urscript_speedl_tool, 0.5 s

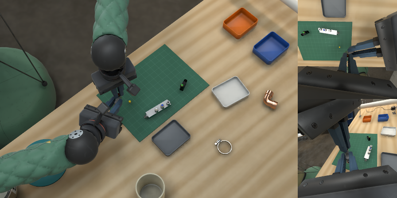R -139 1077 539, 34 45 82, 92 0 -38, 11. L -131 1054 560, 0 100 0, -88 0 -48, 6. Camera 1201, -4 89 45, 100 4 0

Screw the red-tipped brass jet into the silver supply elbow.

speedl(in_tool([0.000, 0.000, 0.000, 0.00, 0.00, 0.00]), a=5) # right
rq_move(255) # right
speedl(in_tool([0.001, 0.001, 0.000, 0.00, 0.00, -0.79]), a=5) # left
rq_move(206) # left
